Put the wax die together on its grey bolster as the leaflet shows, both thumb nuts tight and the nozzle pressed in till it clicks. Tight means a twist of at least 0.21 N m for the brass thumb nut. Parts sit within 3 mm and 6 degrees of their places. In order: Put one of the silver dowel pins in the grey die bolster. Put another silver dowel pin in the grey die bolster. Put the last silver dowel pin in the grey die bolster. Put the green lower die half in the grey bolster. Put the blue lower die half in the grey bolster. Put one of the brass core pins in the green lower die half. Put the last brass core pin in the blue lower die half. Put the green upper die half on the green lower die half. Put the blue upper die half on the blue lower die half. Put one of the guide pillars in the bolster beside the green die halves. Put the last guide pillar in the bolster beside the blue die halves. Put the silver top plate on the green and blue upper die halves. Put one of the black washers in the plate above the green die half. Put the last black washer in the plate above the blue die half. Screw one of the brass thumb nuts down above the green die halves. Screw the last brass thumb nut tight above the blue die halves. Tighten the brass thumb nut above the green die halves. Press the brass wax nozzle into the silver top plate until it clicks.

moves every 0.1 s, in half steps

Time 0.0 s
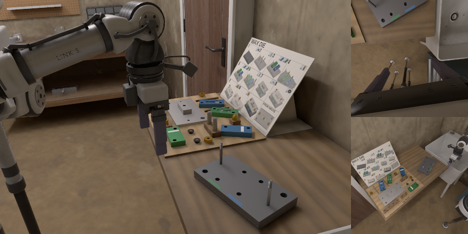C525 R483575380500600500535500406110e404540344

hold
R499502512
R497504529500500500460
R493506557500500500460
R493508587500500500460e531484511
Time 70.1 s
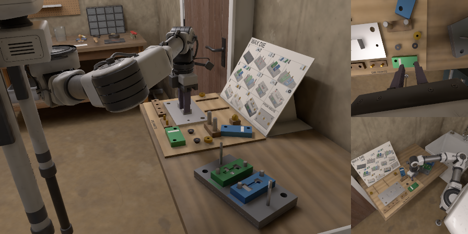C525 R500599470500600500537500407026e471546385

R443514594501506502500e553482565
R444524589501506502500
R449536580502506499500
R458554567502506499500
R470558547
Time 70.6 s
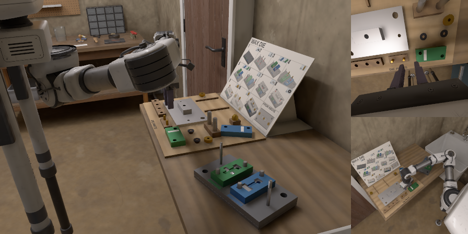C525 R487607492500600500532500405026e485544403

R483550524e520516526
R494532510e508508512
hold
R500504500
hold
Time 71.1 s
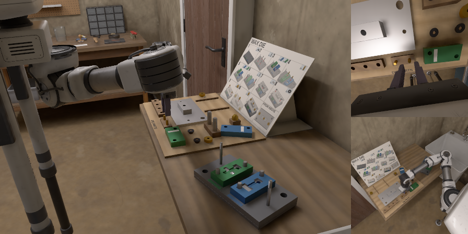C525 R485614496500600500531500405026e488546406

hold
R500522500
R500544500
R498550501
R498538501
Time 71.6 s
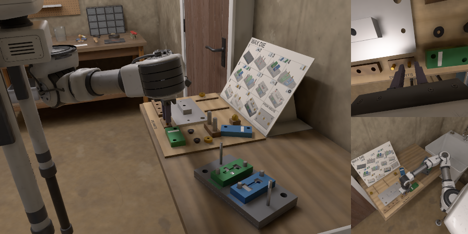C525 R485621496500600500531500405026e489550407

R500520500
R500508500
hold
R500500500500502500474
hold
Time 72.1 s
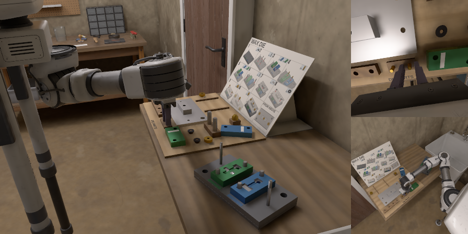C525 R485624496500600500531500405026e490551407

hold
hold
hold
hold
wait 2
R500486500
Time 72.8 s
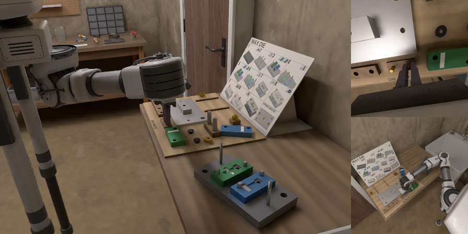C525 R485624496500600500531500405008e490551407

R500470500
R502452499e491472496
R503440496e487466493
R508426489e482464482
R515418477e475466472
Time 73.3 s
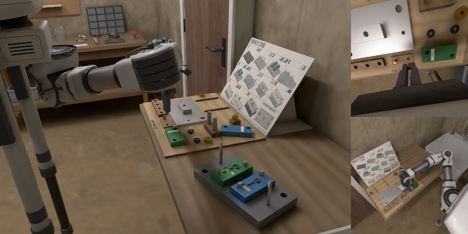C525 R486609494500600501531501405008e487545405

R527420461e466470459
R535430446
R545448430
R553464419
R558480412e453516439
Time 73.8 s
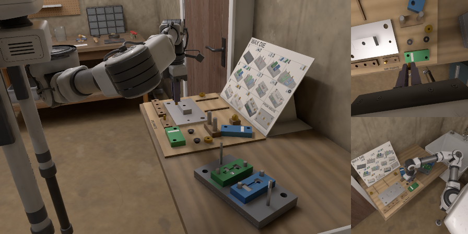C525 R495595480500600501531501405008e476542391

R561492408e451514444
R560498406e454520449
R560500406e457520455
R560500406e460518462
R560502406e463514467
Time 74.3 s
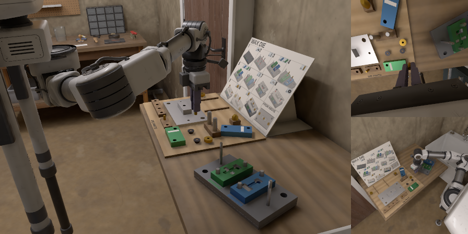C525 R511594453500600501531501405008e464547379

R560502406e468514473
R560500406e473514478
R560504406e481514485
R559508409e485512488
R557516413e488512490
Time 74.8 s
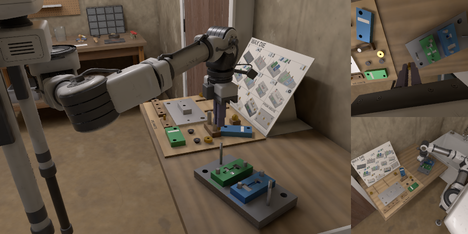C525 R526595428500600501531501405008e457551373

R554524416
R546540427
R538554442
R525552465
R512540485
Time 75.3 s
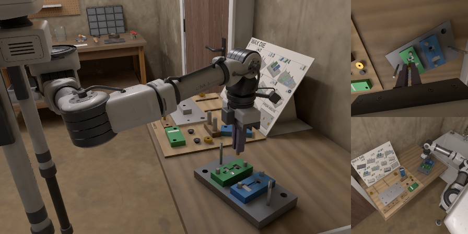C525 R535605413500600501531501405008e457558372

R503522496
hold
hold
hold
R500522500e500500500
R500542500e499512498
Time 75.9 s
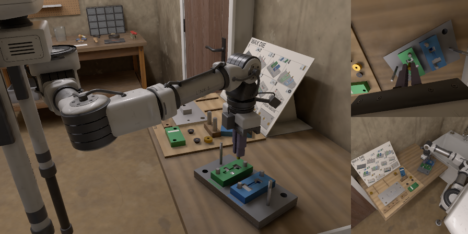C525 R536609413500600501531500405008e456560371

R499544498499498498500
R498532501
R498524501
R500522500
R500514500
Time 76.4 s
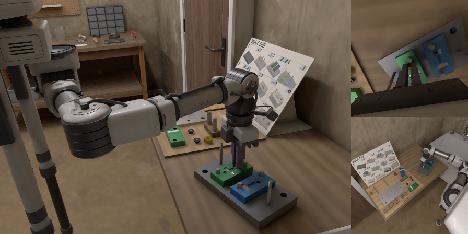C525 R536618413501600500532500405009e456564371

hold
hold
R500506500499500503514
R500506500499500503511
hold
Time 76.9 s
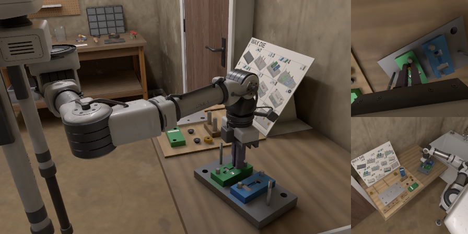C525 R536618413501600500532500405008e456564371

hold
hold
R499504503
R499496503
R499482503
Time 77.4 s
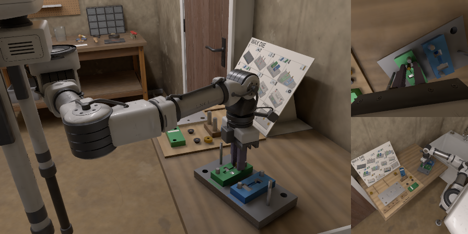C525 R536617413500600500532500405019e456564371

R499462503
R496444505
R489434519500498500500e499464503
R476432541500494500500e500460504
R463442564500490500500e504464507
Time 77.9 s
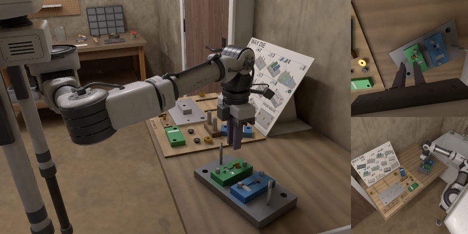C525 R532602419501600500534499406019e456557372

R453458580500486500500e506474508
R447476590500484500506e512486510
R444488596501484502500e517492511
R442496597501484502500e524494517
R441498600501484502500e529490521
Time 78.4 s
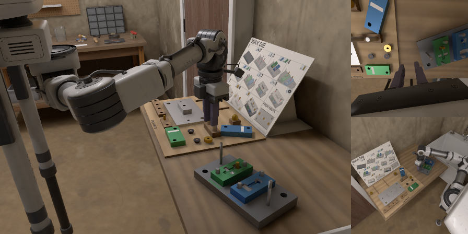C525 R519598443501600500547499412025e460552375

R440500598501484502500e534490527
R440500598501484502500e540488534
R443500599503484501500
R441500600503484501500
R441500600500484500500e553486556
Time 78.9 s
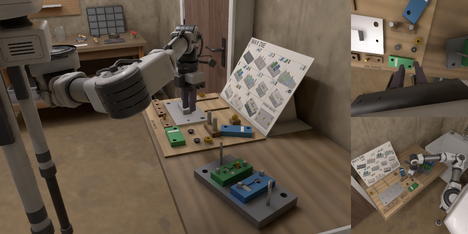C525 R504598469500600500559500419025e471550384

R442500597500484500500e553484560
R442504597501484502500e553482569
R442508597501484502500
R444516593500486500500
R446526588502486499500
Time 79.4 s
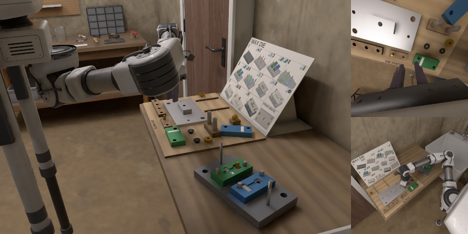C525 R490600494500600500569500428025e486546403

R452540578503486501500e541508576
R461556565501488502500
R474562545
R485554523502496499500
R495534507502498499500
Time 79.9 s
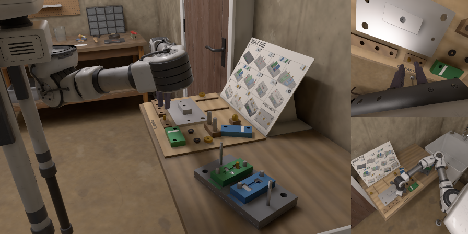C525 R482613507500600500575500433025e494550417

R498514501
hold
R500500500
hold
R500512500
R500534500
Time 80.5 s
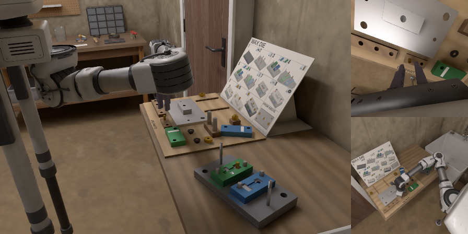C525 R482615507500600500575500433025e495552418

R498548501e505518504
R498544501e504518500
R500528500e503512496
R500512500e501504497
R500504500
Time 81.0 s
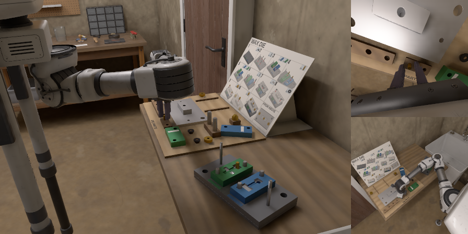C525 R482624507500600500575500433025e495556418

hold
R500500500500500500474
hold
hold
hold
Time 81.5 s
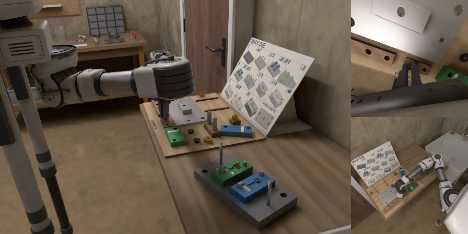C525 R482624507500600500575500433009e495555418

hold
hold
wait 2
R500486500
R500470500
R502450499
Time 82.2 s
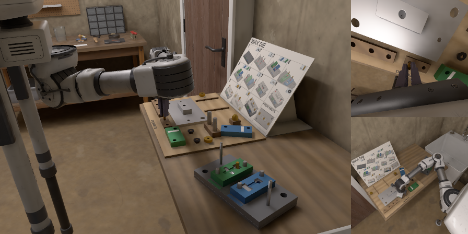C525 R482620507500600501575500433009e495554418

R504436495
R510424484e485464479
R519418470500496500500e477462464
R530424453500492500500e471472447
R542438436498490501500e466488434
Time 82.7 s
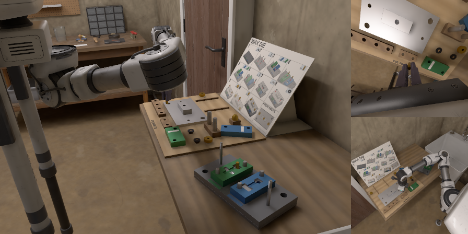C525 R487601499500600501577500436009e490546411

R549458421498490501500e461504423
R554474412500488500500e455512420
R557488406500488500500e451520422
R558496403498488501500e452526428
R560500402497486499500e451526435
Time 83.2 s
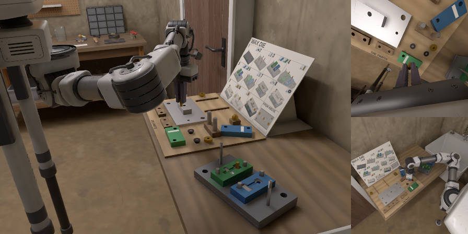C525 R501596475499600501583501445009e478550391

R561500404499486498500e449520440
R559500405500486500500e451514449
R558500403498486501500e448486455
R558500403497486499500e451484462
R560500402499488498500e459500469
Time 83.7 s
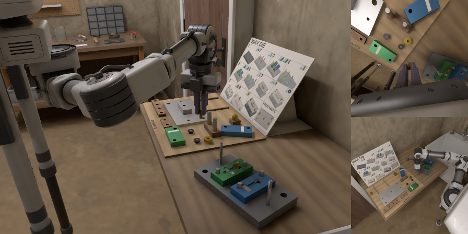C525 R515596450500600500590501456009e465551378

R561500404499488498500e469512475
R560500402499486498500e474512480
R558500403499486498500e478508484
R559500405500486500500e486508489
R559502405500488500500e495508496
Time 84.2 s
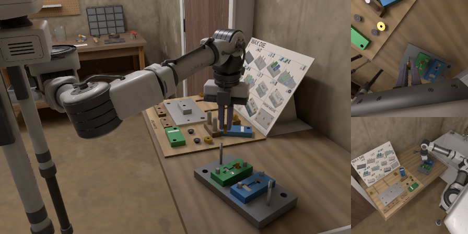C525 R530596424500600501594501467009e458554373

R558506407497488499500e499506498
R557512408497488499500e503506501
R554518412499486498500
R551532420499488498500
R542544433499490498500
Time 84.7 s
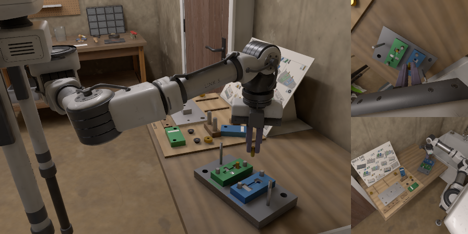C525 R543601401500600501597500477009e459558373

R528548459
R514540479e499514498
R504524495
hold
R501500502500498500500
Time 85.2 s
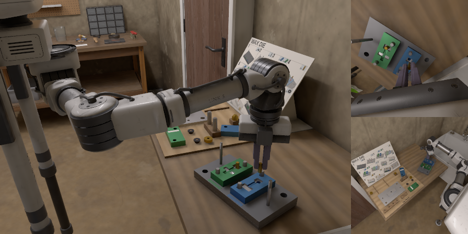C525 R546608397501600500598500479009e460561373

hold
hold
R498522501
R498544501
R498546501
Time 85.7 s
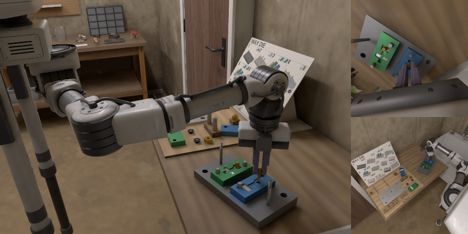C525 R546612397500600500598500479009e460564373

R500532500
R500522500
R500522500
R500514500
hold
hold
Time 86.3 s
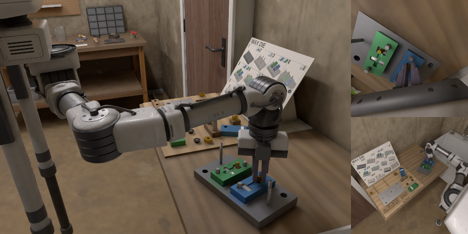C525 R546618397501600500598499479009e459567373

R498506501501500502515
R498506501500500500511
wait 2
R500504500
hold
R500496500
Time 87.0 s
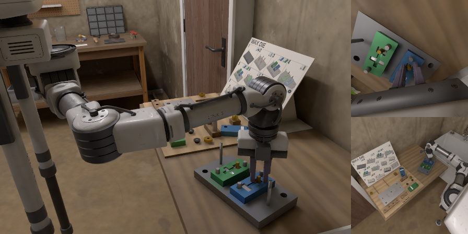C525 R546618397501600500598499479019e459567373

R500484500
R499464503
R496448506e504466503
R487440518500498500500e495462498
R470438538501494502500e492464497
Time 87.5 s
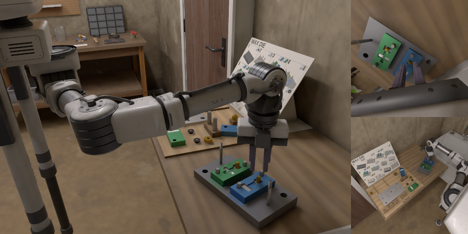C525 R545609399501600500598499480020e459562373

R456446558501490502500
R447464572500488500500
R440478580500486500540
R435490585500486500540e487494493
R435496587501486502540e494494496
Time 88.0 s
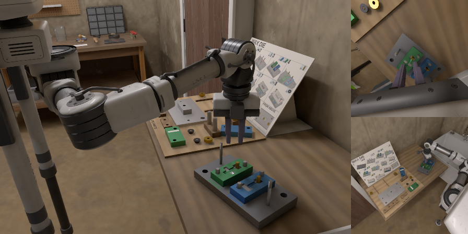C525 R531600417501600500600499491020e456558371

R435500587501486502540e500496500
R434502590501484502540e510500506
R434502590501484502531e513498507
R433500588501486502500e516494510
R435500587500486500500e523494515
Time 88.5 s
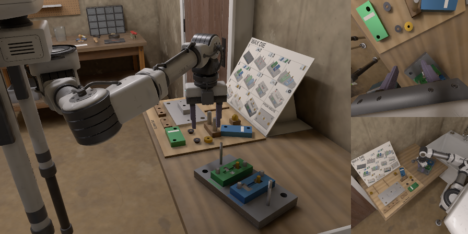C525 R515600440500600500600500504060e458557373

R435504587500486500500e531498520
R436508586503484501500e536500527
R439516583501486502500e539500527
R439526578501488502500e541502533
R446542570501488502500e541512531
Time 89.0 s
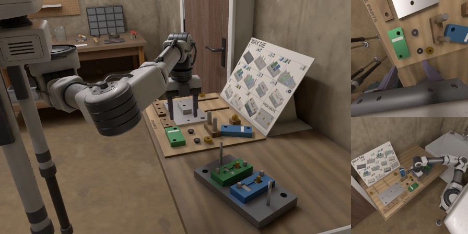C525 R499603462500600500599500516066e467556379

R457558556501490502500e535520529
R471560540502494499500
R485550519502496499500
R495530507
R498514501
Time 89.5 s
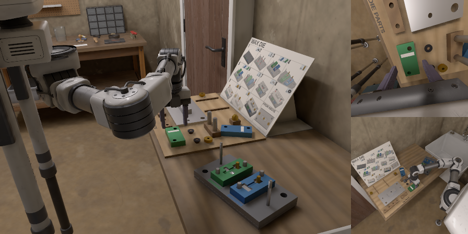C525 R492616471500600500598500521066e473561384

R500504500
hold
hold
R500522500
R500546500499500503500
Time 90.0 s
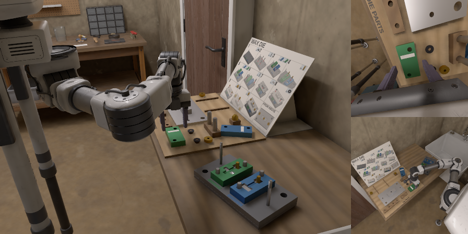C525 R492619471500600501598500521066e473563383

R498554501
R500546500500500500500
R500526500
R500510500
hold
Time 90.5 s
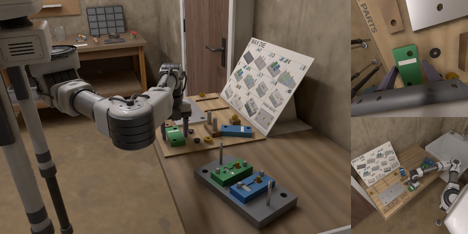C525 R492627471500600500598500521066e473568384

R500500500500500500460
R500498500500500500460
R499500498500500500460e500492500
hold
R500500500500500500460
R500500500500500500460
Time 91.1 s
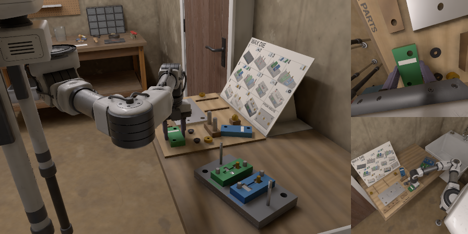C525 R492627471500600500598500521050e473567383

R500500500500500500490
R500500500500500500490
R500500500500500500490
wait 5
R500484500
R500468500
R504442498500502500500
R506422495500504500500
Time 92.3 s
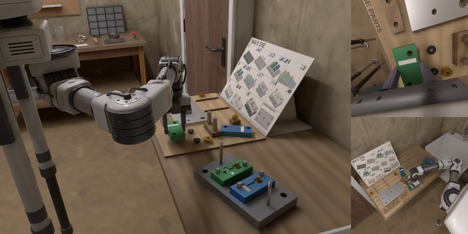C525 R493619471500600500598500521050e473564383

R511410483500510500500e486454489
R519410472500516500500e478454484
R531418455500526500500e469460478
R539432444500532500500e462466474
R543452435500538500500e459476472
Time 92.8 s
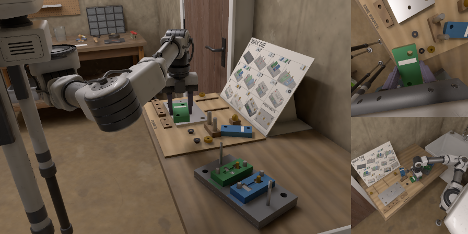C525 R499598461500600501600500500050e467554379

R546468432498540501500e461484473
R548482431500540500500e463490476
R546492432499538498500
R546496432499540498500
R546498432499540498500
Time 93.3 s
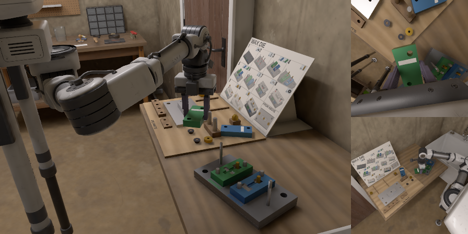C525 R511595443500600501594500465050e457552373

R545500430500540500500e475496486
R545500430498540501500e478492489
R546502432498540501500e485496492
R547506433499538498500e487500493
R546514432499538498500
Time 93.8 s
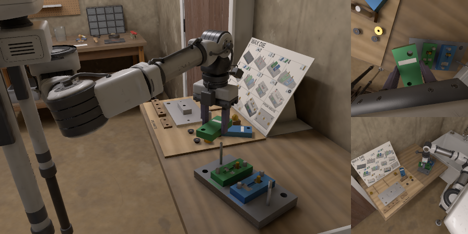C525 R522596424500600500576500435050e452552370

R543520431499540498500
R543536435500538500500
R539550444500534500500e501520497
R527552464499522498500
R511540483499510498500
